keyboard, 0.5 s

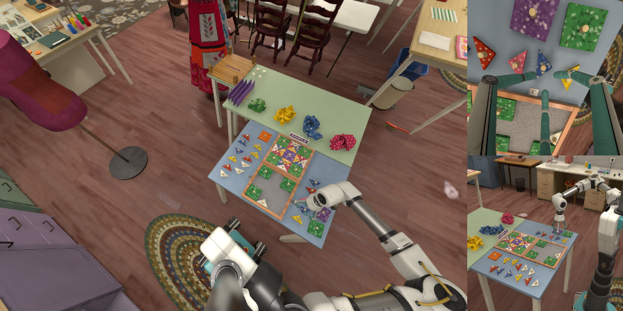R 377 983 170, -1 100 0, -75 0 -67, 38, tips 0 -25 199, 22 12 199, -22 13 199. Base. Camera 1037, -1 89 46, 100 1 0

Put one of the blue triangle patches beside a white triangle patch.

> d10 f9 s1
